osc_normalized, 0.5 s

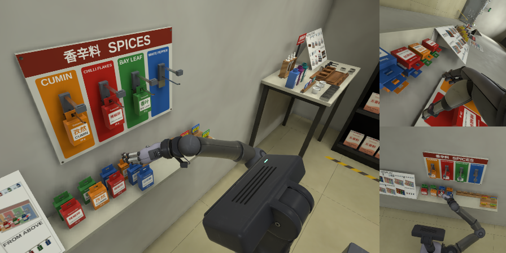R 543 -47 981, 92 -3 -39, 3 100 0, 81, tips 12 -7 104, 18 86 105, 4 86 105, -10 87 103. Base. Camera 32 271 1522, 53 -61 -58, -73 -68 4

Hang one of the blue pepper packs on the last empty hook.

[-0.290, -0.102, -0.628, 0.011, 0.012, -0.053, -1.00, 0.000, 0.000, 0.000, 0.000, 0.000, 0.000, 0.000, 0.000, 0.000, 0.000, 0.000, 0.000, 0.000, 0.000, 0.000]
